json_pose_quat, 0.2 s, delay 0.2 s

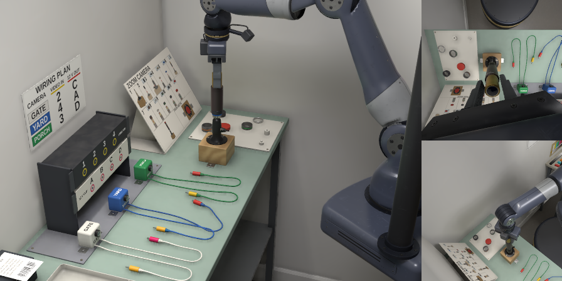R 563 178 237, 0 0 -100, -78 62 0, 38. Camera -671 1115 912, 70 -52 -49, -60 -80 0
{"arm": {"position": [0.563, 0.178, 0.237], "rotation": [0.002, 0.434, -0.901, 0.000], "gripper": 0.038}}

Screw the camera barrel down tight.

{"arm": {"position": [0.563, 0.179, 0.237], "rotation": [0.003, 0.790, -0.613, 0.000]}}
